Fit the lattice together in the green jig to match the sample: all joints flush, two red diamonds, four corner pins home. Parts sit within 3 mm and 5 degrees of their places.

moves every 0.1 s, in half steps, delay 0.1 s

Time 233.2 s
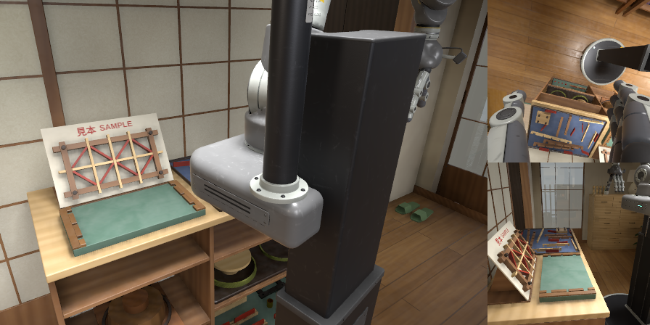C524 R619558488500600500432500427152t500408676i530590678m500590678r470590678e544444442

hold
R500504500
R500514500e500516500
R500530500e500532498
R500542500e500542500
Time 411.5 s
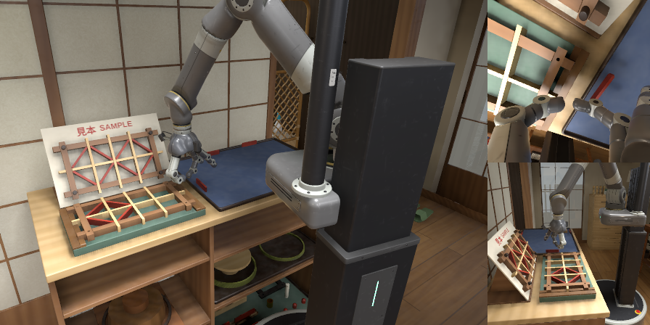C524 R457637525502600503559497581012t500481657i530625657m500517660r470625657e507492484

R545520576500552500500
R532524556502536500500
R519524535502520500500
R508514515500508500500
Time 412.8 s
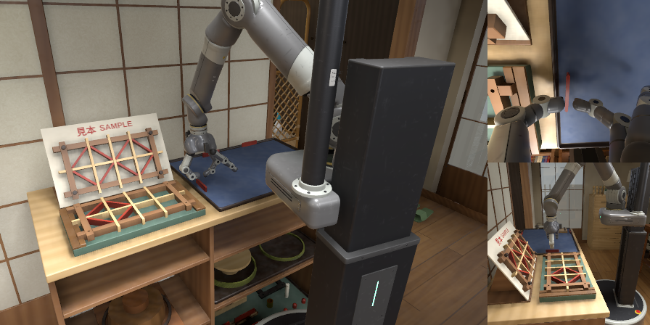C524 R467645541503600502585496553012t500481657i530625657m500517660r470625657e504497493

R500528500
R500520500
R500512500
hold
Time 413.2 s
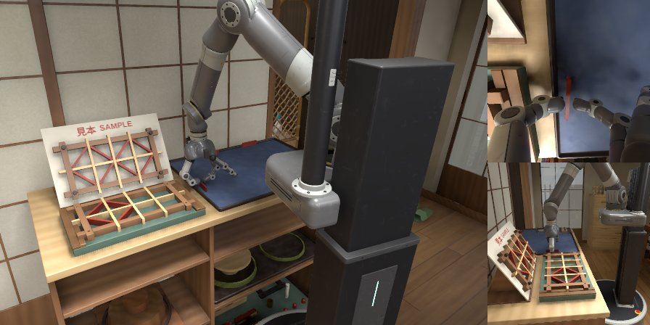C524 R466650541503600502585496553012t500481657i530625657m500517660r470625657e501501494

hold
hold
Rt500504500m500495500
hold
Rt500504500
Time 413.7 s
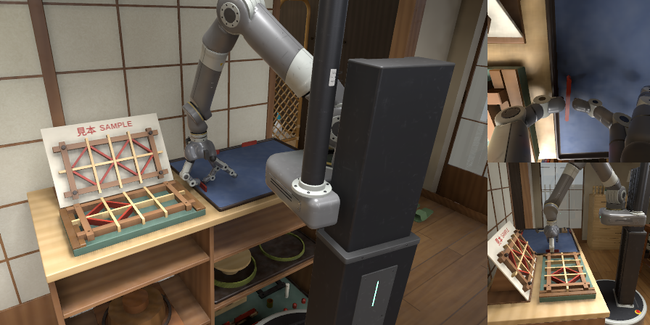C524 R466651541503600502585496553008t500483658i530625657m500515660r470625657e501501495

Rt500504500m500495500
Rm500495500
Rt500504500m500495500
Rt500502498i500499501m500496497r500498502
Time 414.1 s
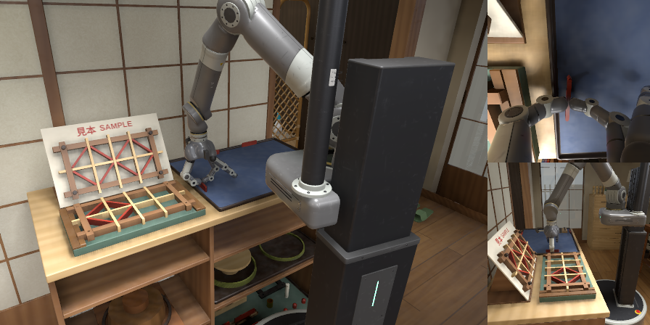C524 R466650541503600502585496553001t500486658i530625657m500511660r470625657e501501495

Ri500497502r500495504
Ri500497503r500494505
Rt500503498i500497502m500496498r500495504
Ri500495504m500495498r500496503
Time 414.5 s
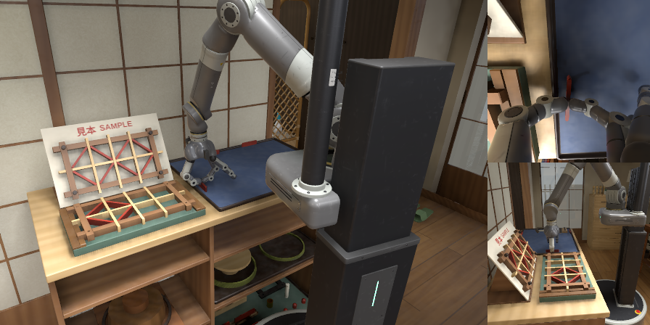C524 R466650541503600502585496553000t500486657i530622660m500510659r470620661e501501495

Ri500495504m500494498r500496503
Rt500504498i500494504m500493497r500496503
R500494500t500505498i500495504r500496503
R500482500
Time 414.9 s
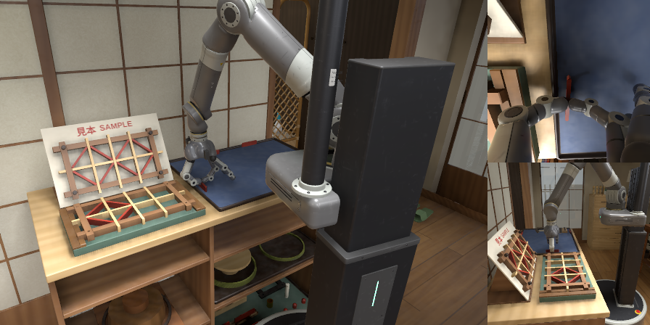C524 R467650541503600502585496553000t500486657i530615665m500510659r470615664e501501495

R500460498t500506497i500497502m500491496r500496503
R497436495500498500500t500507496i500497502m500490495
R490430482500492500500i500497502m500489494r500496502
R477440462500486500500t500508495i500497502m500488493r500497502
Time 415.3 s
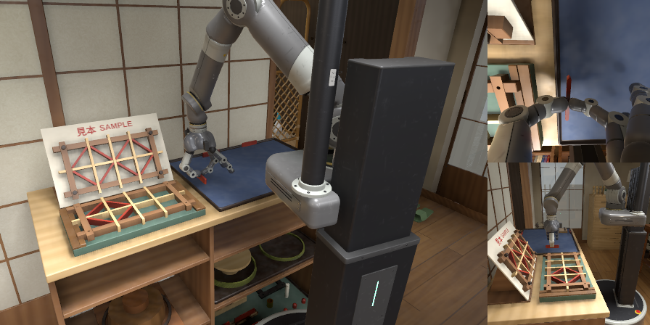C524 R466640540503600502584497554000t500486658i530611667m500509660r470611667e505496491

R462458443500478498500
R449480424500470498500t500509495i500497502m500487493r500498502
R441494409500460500500i500497502m500486492r500497502
R440500403500452500500t500510494i500497502m500485491r500497502
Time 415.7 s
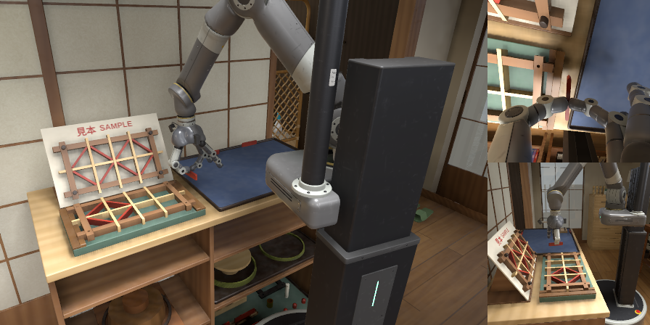C524 R458632528503600502574497567000t500487658i530609669m500509660r470609669e508491483

R438500404500450500500
R437500402500450500500t500511493i500497501m500484490r500498501
R440500403498454500500
R444502411498460500500t500512493i500497502m500482489r500497501
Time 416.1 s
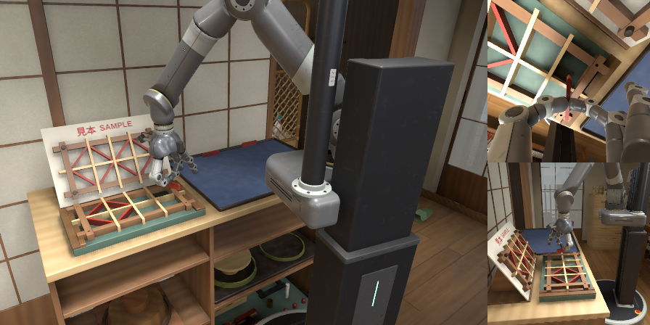C524 R442632504502600504540496592000t500487658i530604672m500509660r470605671e505492475

R451508425500470500500t500512492i500497502r500496502
R463520441500478500500t500513492i500496502m500481488r500496502
R477528462499486502500
R488526482499494502500t500514491i500497501m500480486r500497502
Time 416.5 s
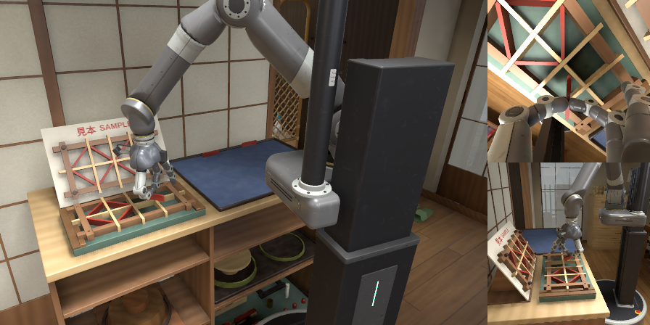C524 R433634490502600504521496598000t500487658i530601673m500510660r470602673e501496469

R497518497i500498501m500479486r500496502
Rt500514490i500497501m500478485
hold
Ri500497501r500498501
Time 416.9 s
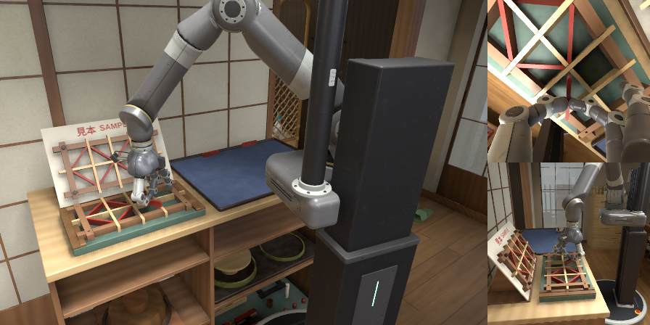C524 R432639487501600503518497598000t500487658i530598675m500510660r470598675e498499469

R500500500500498500500
hold
hold
Ri500511495r500513493
Ri500513493
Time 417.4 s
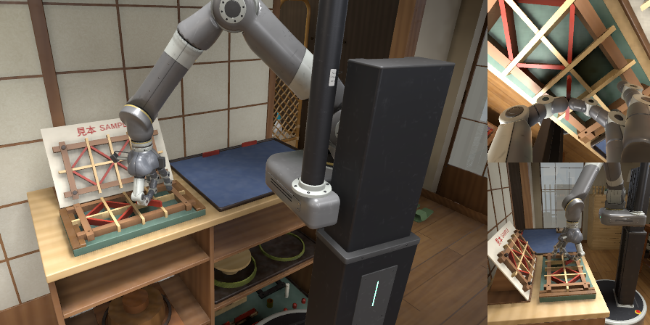C524 R432639487501600503517497598000t500487658i530595675m500510660r470596676e498499469

Ri500513492r500513492
Ri500513492r500513491
Ri500513491r500512491
Ri500511492r500512491
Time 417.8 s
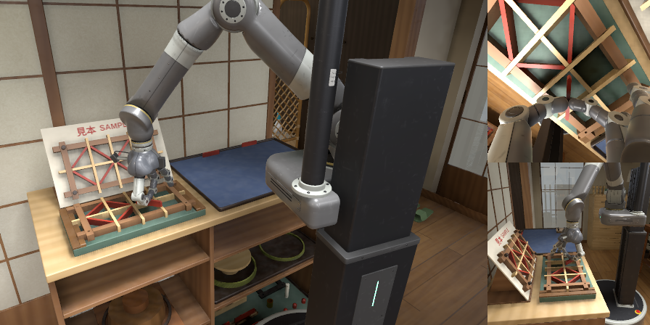C524 R432639487501600503517497598000t500487658i530611667m500510660r470612667e498499469

Ri500509492r500509493
Rr500507494
hold
hold
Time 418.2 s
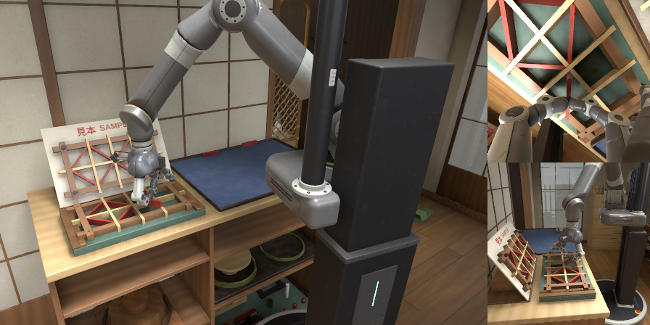C524 R432639487501600503517497598000t500487658i530623658m500510660r470626656e498499469

R500500500500500498500
R498504500497500495500
R496506501496500493500
R496506501
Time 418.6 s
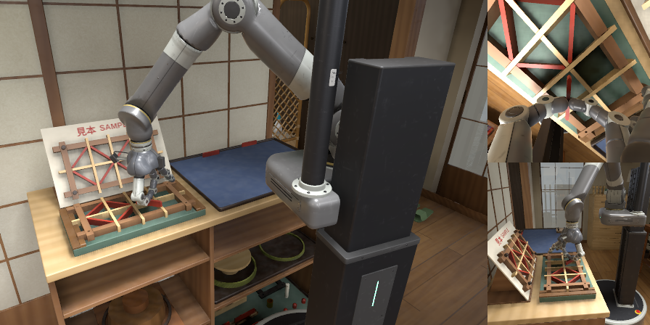C524 R431639487502600502517497598000t500487658i530624656m500510660r470624658e497500470

R496504501500500498500
R496504501
R494504501
hold
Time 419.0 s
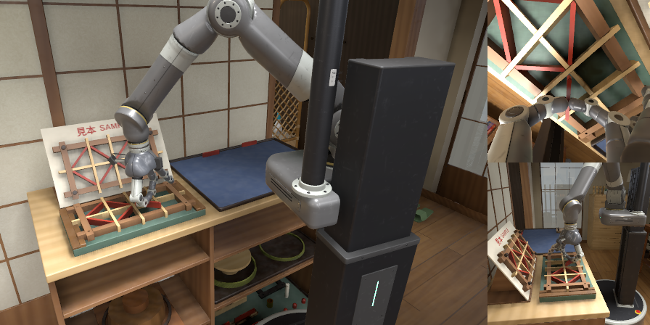C524 R431640487505600501517498598000t500487658i530624656m500510660r470624658e496502470

R500502500500500502500
R502506500501500506500
R504508499501500506500
R504508499501500504500
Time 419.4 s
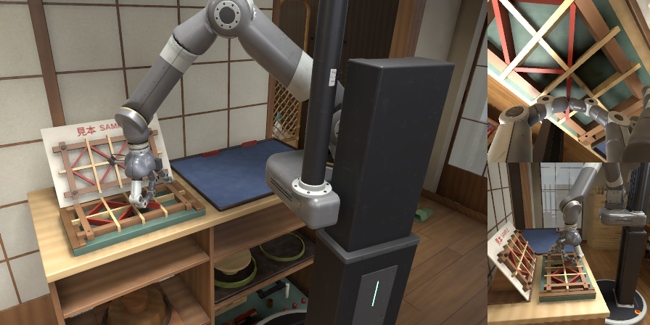C524 R430641488503600502517498598000t500487658i530624656m500510660r470624658e496502470

R502510500501500504500
R500510500
R502510500
R502508501
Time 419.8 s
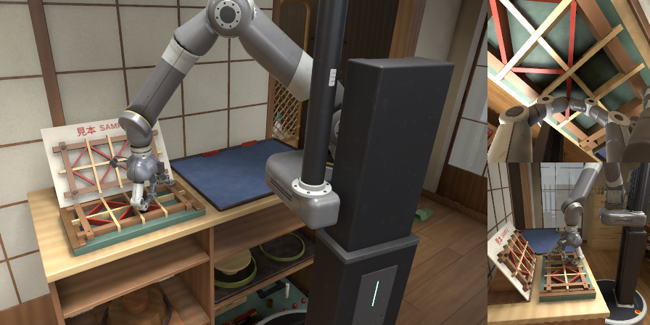C524 R430643487501600503517497598000t500487658i530624656m500510660r470624658e496502470

R500506502
R500506500
hold
hold
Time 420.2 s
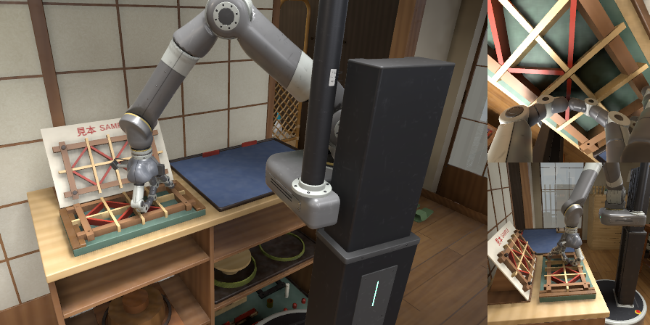C524 R431645488501600503517497598000t500487658i530624656m500510660r470624658e495503470

Rt500511493i500499501m500483489r500503497
Rt500504498i500500501m500494497r500501499
R500500500t500499500i500501500m500501500r500501500
Rt500498500i500500499m500502500
Rt500496500i500500499m500504500
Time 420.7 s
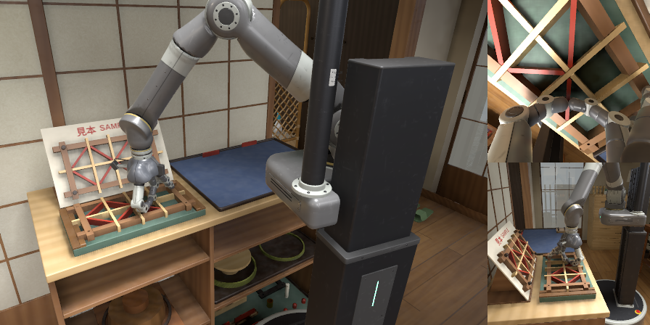C524 R431645488501600503517497598000t500487658i530625656m500510660r470623658e495503470

Rt500495500i500500499m500505500
Rt500495500i500501500m500505500
Rt500497500
hold
